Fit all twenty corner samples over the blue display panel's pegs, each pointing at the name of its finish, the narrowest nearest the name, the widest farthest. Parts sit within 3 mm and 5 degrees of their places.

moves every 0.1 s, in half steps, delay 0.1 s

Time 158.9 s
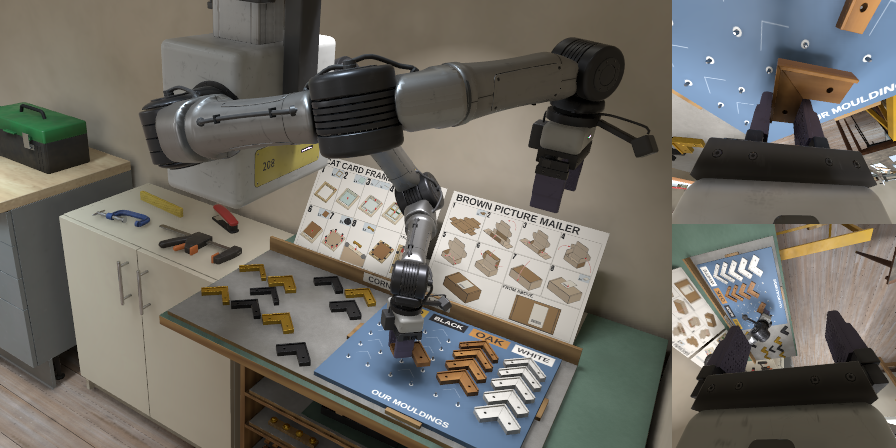C525 R582581454500600500446500416094e507546424 L549707524500600500521500402029e561646605

L568510426e516498431
L562516434
L546518450
L533518466
L518514483
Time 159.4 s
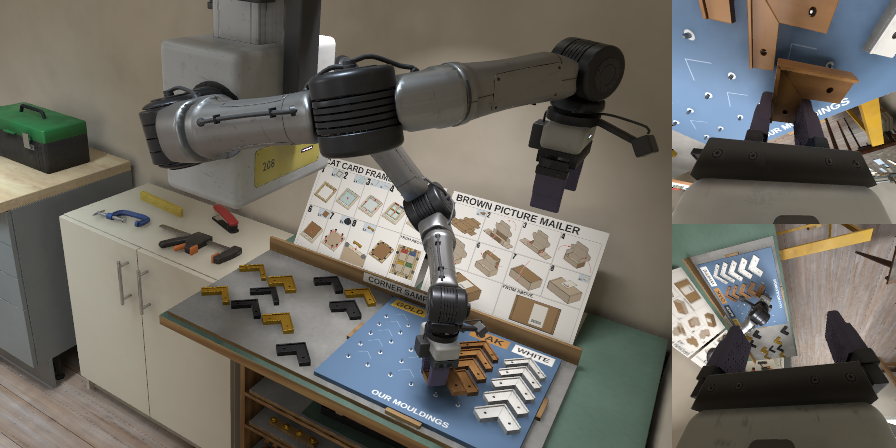C525 R582581453500600500446500416094e507546424 L565710507500600500521500402029e565646588

L508510493
hold
L500502500
hold
hold
L500506500502500499500
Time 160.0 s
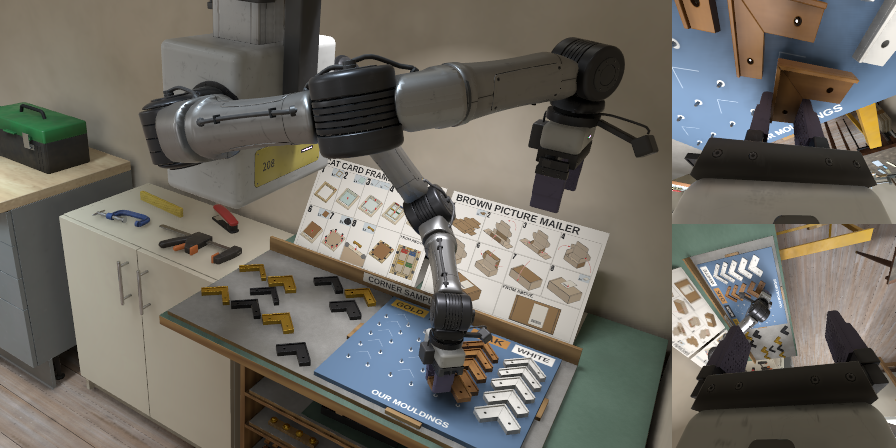C525 R582581454500600500446500416094e507546424 L567712505500600500521500402029e565646585

L498512501
L498516501501500497500
L498516501
L500516500
L500516500
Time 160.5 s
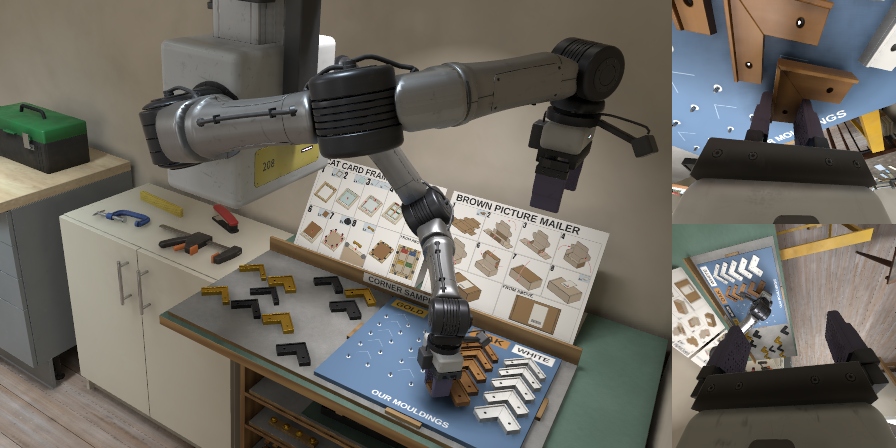C525 R582581454500600500446500416094e507546424 L566715506501600501521501402029e564647584

L500516500
L500514500
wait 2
L500502500500500500510
L500502500502500499504
hold
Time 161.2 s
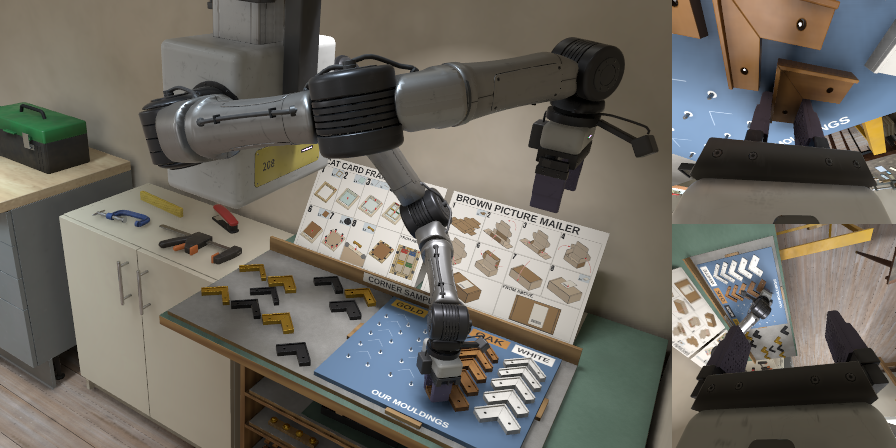C525 R582581454500600500446500416094e507546424 L566718505501600501521500402029e563648583

hold
L500502500500500500500
hold
hold
L500482500
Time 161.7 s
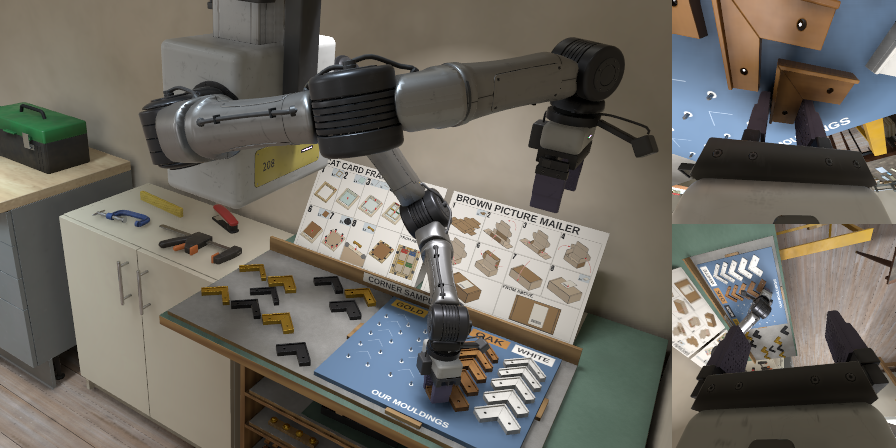C525 R582581453500600500446500416094e507546424 L566718505501600501521501402033e562648583

L500464500
L498452505e517484513
L487452513e518486521
L468456530e509492537
L449468549500500500491e497498552
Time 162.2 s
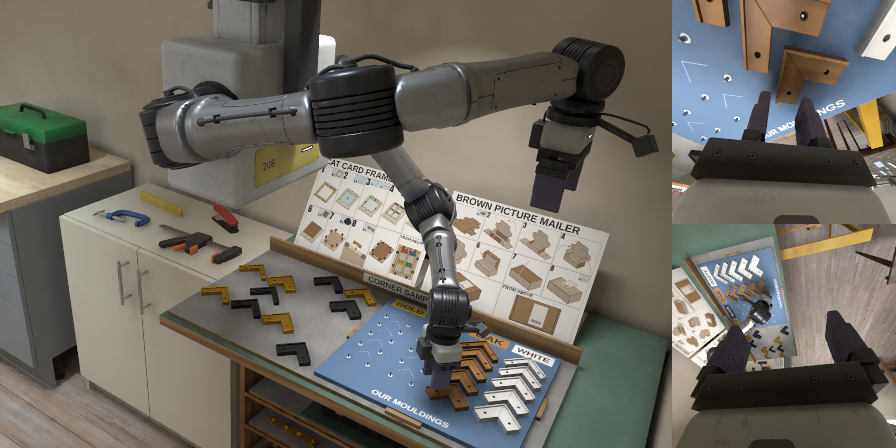C525 R582581453500600500446500416094e507546424 L565709507501600501521501402033e565646586

L431482564e488502563
L422494574e481506568
L417500577501500502500e475506570
L417500579e473504569
L419500577e472502565
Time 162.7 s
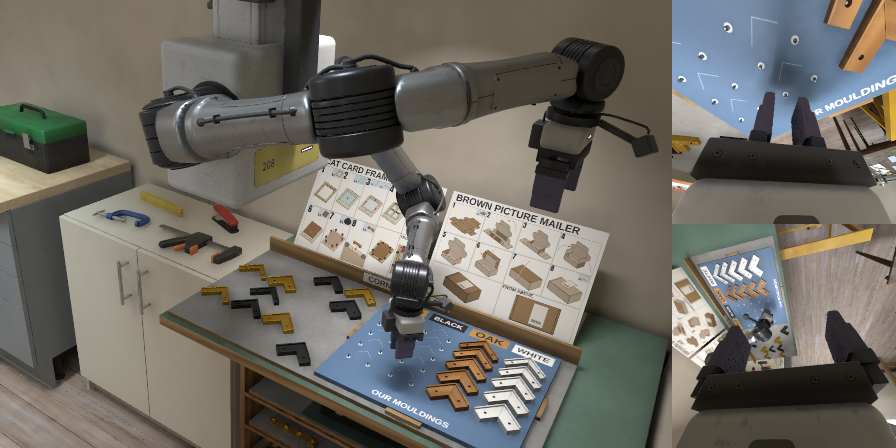C525 R582581454500600500446500416094e507546424 L546705525501600501521501402024e562646602

L419502577e471502563
L419502577e468500562
L417500577e466498560
L417500577e463496559
L419502577e463494557
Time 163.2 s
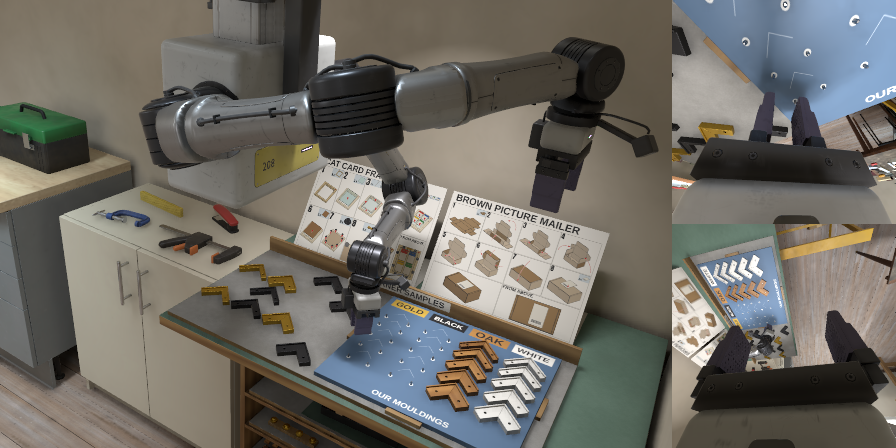C525 R582581454500600500446500416094e507546424 L524705544501600501521501402024e554647618

L419502577e463492557
L419500577e462490555
L419500577e461490554
L419500577498500501500e461488552
L417500577e458486550
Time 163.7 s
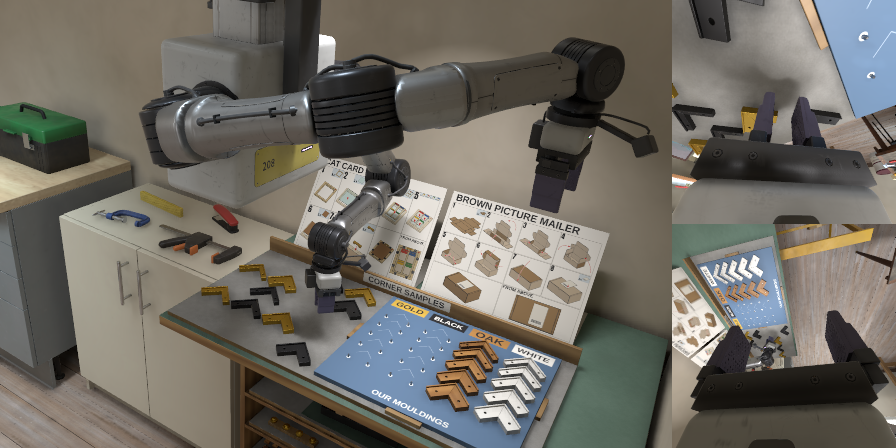C525 R582581454500600500446500416094e507546424 L503705564501600501521500402024e544644632

L417500577e457484548
L419500577e458482544
L419502577e459482542
L419506579e458482538
L419512577e459486533
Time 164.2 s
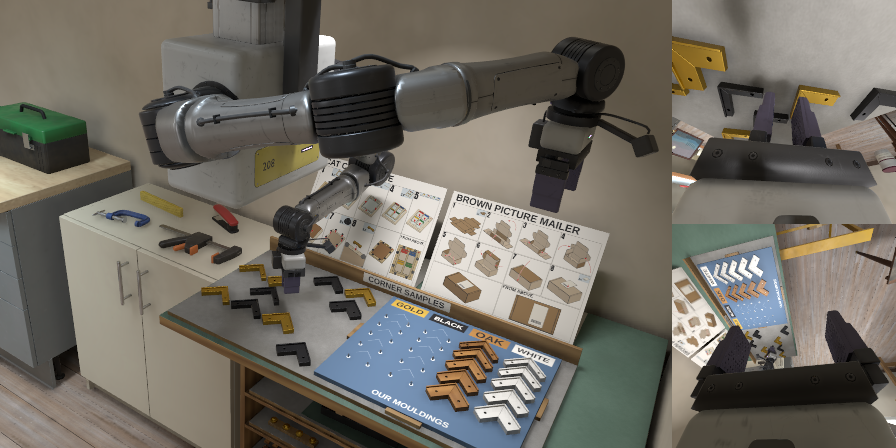C525 R582581454500600500446500416094e507546424 L482705584501600500522500402024e533640644

L424518573e460490526
L431524564e464494519
L447528548
L463528534
L482522517
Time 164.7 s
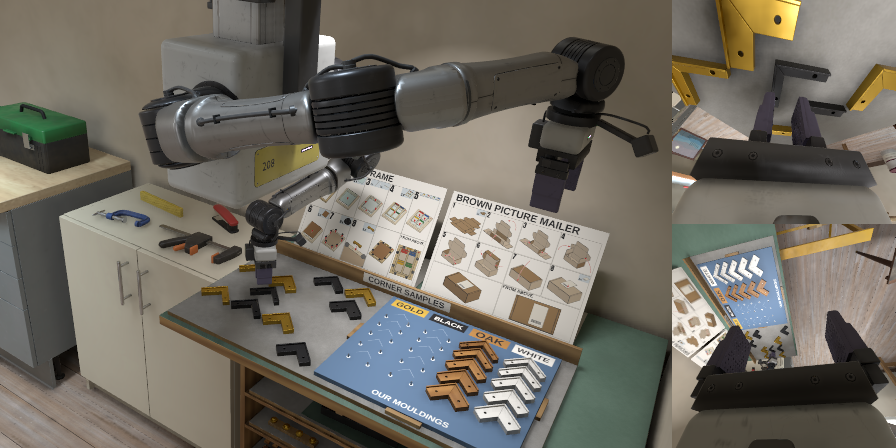C525 R582581454500600500446500416094e507546424 L464711600501600500521500402024e523638650

L494514506
L501508502
hold
hold
L500500500
hold
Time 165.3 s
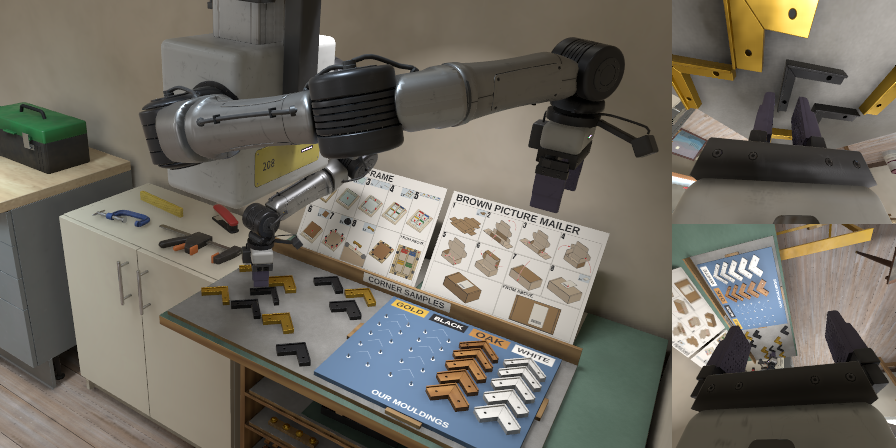C525 R582581453500600500446500416094e507546424 L463714601500600500522500402024e521638650

hold
L499510498
L501520496
L501528496
L501530497
L501526502
L500518500
